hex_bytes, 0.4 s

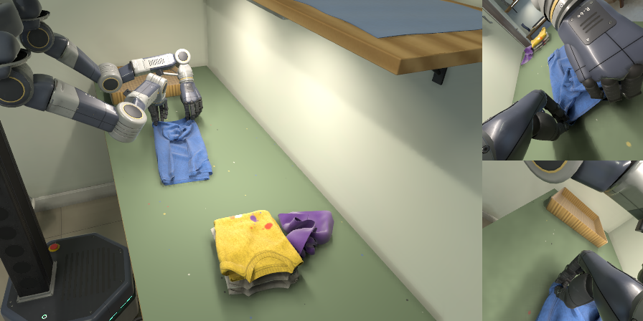R -339 748 1390, 0 100 2, -26 -2 97, 0, tips 15 34 124, 20 47 125, 5 46 125, -13 47 121, -27 49 109. L -209 748 1436, 0 100 1, -35 -1 93, 0, tips 13 -42 124, 21 -53 126, 4 -59 124, -13 -51 121, -28 -52 109. Base. Camera 1563, 1 56 83, 100 -1 0

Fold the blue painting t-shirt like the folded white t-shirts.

8067E073F7A1805802FFF8008008008008008008008008008008008008008008007FF7DB7357948057F0FFF8037F17F880080080080080080080080E8007FF80E800800800800
